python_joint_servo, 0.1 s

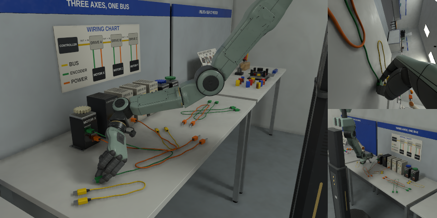R joints -26 29 48 56 -75 -152, 547 429 19, 35 58 -73, -86 52 0, 5, tips 19 39 149, 21 73 150, 8 54 76, -14 50 68. Torso joints 754. Base. Camera 7 1008 521, 43 -84 -32, -89 -46 0
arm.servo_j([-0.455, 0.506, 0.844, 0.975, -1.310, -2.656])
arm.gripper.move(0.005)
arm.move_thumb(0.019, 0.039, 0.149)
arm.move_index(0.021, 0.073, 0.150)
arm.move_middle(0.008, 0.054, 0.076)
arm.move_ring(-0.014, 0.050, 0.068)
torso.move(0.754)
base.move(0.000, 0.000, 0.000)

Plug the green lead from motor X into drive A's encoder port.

arm.servo_j([-0.445, 0.469, 0.962, 0.960, -1.349, -2.584])
arm.gripper.move(0.000)
arm.move_thumb(0.021, 0.052, 0.145)
arm.move_index(0.023, 0.060, 0.146)
arm.move_ring(-0.014, 0.052, 0.067)
